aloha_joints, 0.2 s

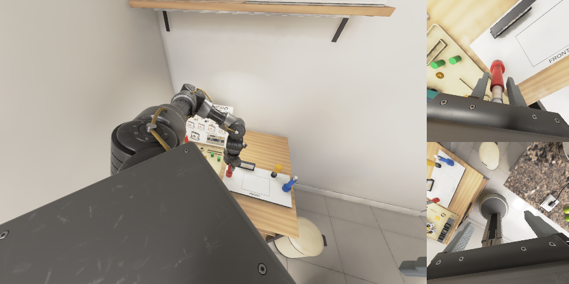R joints 128 27 -91 137 -75 35 -156, 351 -160 536, 0 0 -100, 0 -100 0, 110. L joints 63 55 -99 101 -62 -21 -56, 411 386 116, 0 0 -100, -15 -99 0, 39. Torso joints 919. Base. Head 58 49. Camera 91 66 832, 35 56 -75, 85 -53 0
[1.103, 0.954, -1.725, 1.765, -1.081, -0.362, -0.975, 0.35, 2.240, 0.480, -1.596, 2.385, -1.302, 0.609, -2.730, 1.00, 0.919, 0.000, 0.000, 0.000, 1.008, 0.848]

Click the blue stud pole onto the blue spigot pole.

[1.118, 0.960, -1.720, 1.787, -1.106, -0.358, -0.955, 0.35, 2.241, 0.482, -1.594, 2.388, -1.301, 0.610, -2.728, 1.00, 0.919, 0.000, 0.000, 0.000, 1.006, 0.849]
